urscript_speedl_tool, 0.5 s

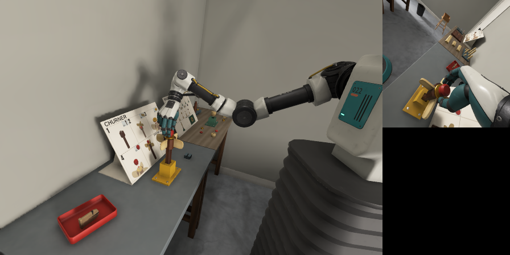R -60 329 717, 0 100 1, -32 0 -95, 35, tips 15 22 124, 23 72 125, 6 72 125, -10 40 66, -21 39 60. Base. Camera 563, 4 38 92, 99 -11 0

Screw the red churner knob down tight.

speedl(in_tool([-0.001, 0.000, 0.000, -0.01, 0.00, -0.63]), a=5)
rq_move(186)
set_thumb([0.001, 0.007, 0.000])
set_index([0.000, -0.008, 0.000])
set_middle([0.000, -0.012, 0.000])
set_ring([0.000, 0.000, 0.000])
set_little([0.000, 0.000, 0.000])
set_base([0.000, 0.000, 0.000])
